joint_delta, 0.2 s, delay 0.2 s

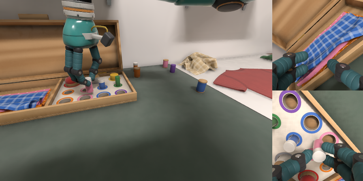R joints 90 40 -60 95 72 -91 -62, 520 -37 73, 10 8 -99, -69 72 -1, 12, tips 0 -15 145, 12 14 146, -12 14 147. L joints 14 3 8 139 11 -69 39, 485 243 84, 88 -10 -47, -41 -66 -63, 29, tips 0 24 145, 12 -23 147, -12 -23 147. Torso joints 415. Base. Head -24 30. Camera 183 -37 210, 79 -35 -50, -41 -91 0

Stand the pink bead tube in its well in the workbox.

R519460495402495518447488t500505498i500496499m500495499 L500500500500501501500501t500500500i500499500m500500500 B500500500
